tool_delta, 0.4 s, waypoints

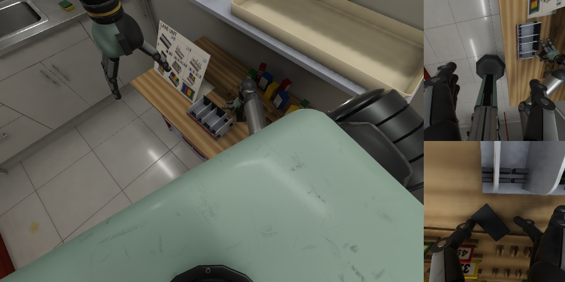R 160 799 520, -3 100 0, -78 -2 63, 70, tips 0 -45 145, 23 101 130, 0 43 147, -23 103 129. L -190 317 327, 0 100 0, 86 0 52, 126, tips 0 76 145, 23 -74 147, 0 -74 147, -23 -74 147. Base. Head -31 66. Camera 820, 0 91 40, 100 0 0

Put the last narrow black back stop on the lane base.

R510521501500500518501t500500500i500501499m500500500r500499500 L500500500 B500500500
